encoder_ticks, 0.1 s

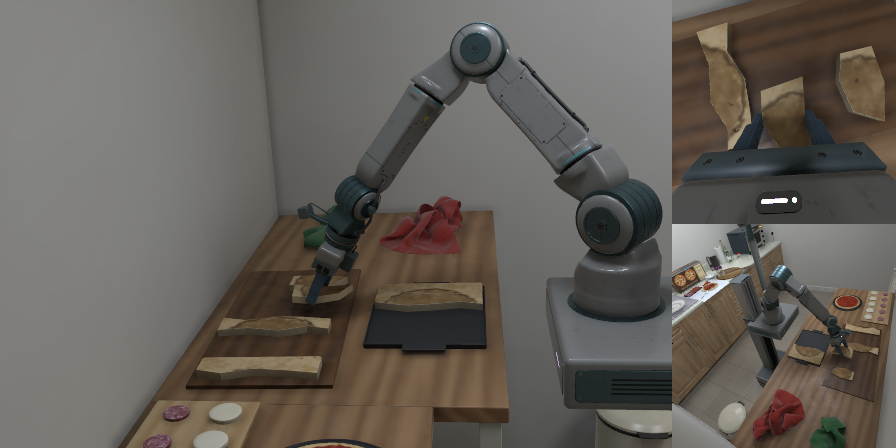R joints 37 40 31 111 110 -17 57, 622 -121 56, 44 -7 -90, -15 -99 0, 59. Torso joints 571. Base. Camera 299 1422 707, 17 -94 -31, -99 -15 -7
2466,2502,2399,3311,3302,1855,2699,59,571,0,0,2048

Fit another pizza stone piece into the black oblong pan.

2453,2429,2363,3407,3237,1899,2807,49,572,0,0,2048
